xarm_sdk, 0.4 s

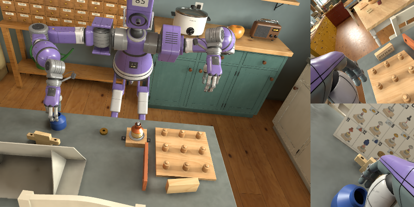R 483 -344 76, 0 0 -100, 100 0 0, 54, tips 15 12 124, 24 81 125, 6 81 125, -10 40 66. L 459 331 306, 0 0 -100, -100 -9 0, 46, tips 15 -16 125, 24 -77 126, 7 -77 126, -10 -40 66. Base. Camera 1346 -18 888, -77 12 -62, 3 99 14
right.set_servo_cartesian([483.1, -343.6, 75.9, -179.8, 0.0, 90.2])
right.set_gripper_position(475)
right.move_thumb(15.0, 12.4, 124.4)
right.move_index(23.6, 80.9, 125.4)
right.move_middle(6.1, 81.3, 125.3)
right.move_ring(-9.9, 40.1, 66.2)
left.set_servo_cartesian([459.3, 330.5, 306.5, 180.0, 0.0, -85.1])
left.set_gripper_position(407)
left.move_thumb(14.8, -16.0, 124.5)
left.move_index(24.1, -76.8, 125.7)
left.move_middle(6.7, -77.1, 125.8)
left.move_ring(-10.1, -40.0, 65.9)
base.move(0.0, 0.0, 0.0)

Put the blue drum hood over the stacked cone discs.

right.set_servo_cartesian([483.1, -344.0, 73.0, -179.9, 0.0, 90.2])
right.set_gripper_position(358)
right.move_thumb(15.0, 21.4, 124.4)
right.move_index(23.6, 72.4, 125.4)
right.move_middle(6.1, 72.8, 125.3)
right.move_ring(-9.9, 40.1, 67.0)
left.set_gripper_position(410)
left.move_thumb(14.8, -16.1, 124.5)
left.move_ring(-10.0, -40.1, 65.5)
base.move(0.0, -0.1, 0.0)
